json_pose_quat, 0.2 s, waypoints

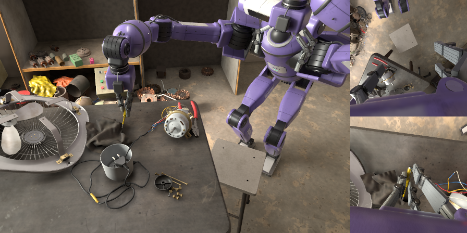R 768 -329 781, 0 -1 -100, -61 79 -1, 11. L 479 92 1006, 0 0 -100, 0 100 0, 128. Camera 1259 302 1433, -58 -46 -67, -62 78 0
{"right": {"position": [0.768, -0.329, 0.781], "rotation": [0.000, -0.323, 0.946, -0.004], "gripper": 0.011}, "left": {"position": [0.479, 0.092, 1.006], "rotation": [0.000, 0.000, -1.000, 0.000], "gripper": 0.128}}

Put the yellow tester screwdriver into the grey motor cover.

{"right": {"position": [0.764, -0.326, 0.811], "rotation": [-0.012, -0.352, 0.936, -0.022], "gripper": 0.000}}
